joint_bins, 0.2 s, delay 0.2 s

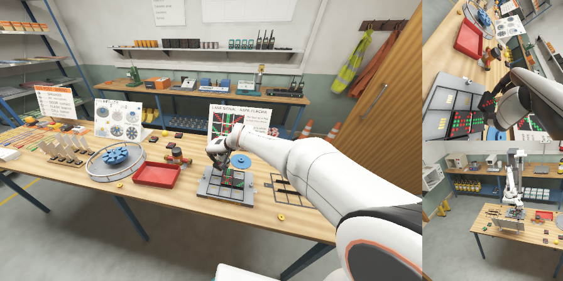R joints -23 -2 117 15 35 -72, 552 251 120, 25 -15 -96, 45 89 -3, 31, tips 21 31 176, 21 102 178, 9 64 89, -14 60 79, -31 59 72. Torso joints 453. Base. Camera 26 177 655, 79 18 -59, 23 -97 0

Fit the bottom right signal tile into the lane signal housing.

144 118 140 140 155 70 29 128 128 128 128 128 128 128 128 128 128 128 128 128 128 128 128 128 128 128
